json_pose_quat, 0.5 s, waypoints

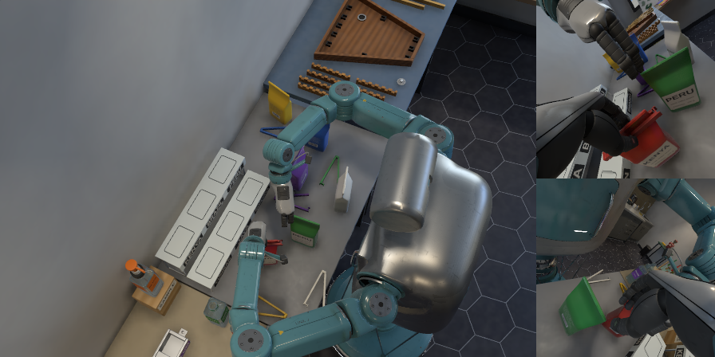R 387 30 213, 1 -1 -100, -46 89 -1, 27, tips 16 26 125, 21 68 126, 4 68 125. L 431 131 156, 0 0 -100, -47 88 0, 11, tips 15 -33 124, 21 -58 126, 4 -59 125. Base. Camera 98 562 1641, 25 -38 -89, -90 -43 -6
{"right": {"position": [0.387, 0.030, 0.213], "rotation": [0.003, -0.236, 0.972, -0.003], "gripper": 0.027, "thumb": [0.016, 0.026, 0.125], "index": [0.021, 0.068, 0.126], "middle": [0.004, 0.068, 0.125]}, "left": {"position": [0.431, 0.131, 0.156], "rotation": [0.002, 0.243, -0.970, 0.000], "gripper": 0.011, "thumb": [0.015, -0.033, 0.124], "index": [0.021, -0.058, 0.126], "middle": [0.004, -0.059, 0.125]}, "base": [0.000, 0.000, 0.000]}

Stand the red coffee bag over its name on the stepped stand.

{"right": {"rotation": [0.002, -0.236, 0.972, 0.001], "middle": [0.005, 0.067, 0.125]}, "left": {"position": [0.430, 0.131, 0.169], "gripper": 0.000, "thumb": [0.017, -0.051, 0.118], "index": [0.020, -0.046, 0.121], "middle": [0.004, -0.054, 0.123]}}
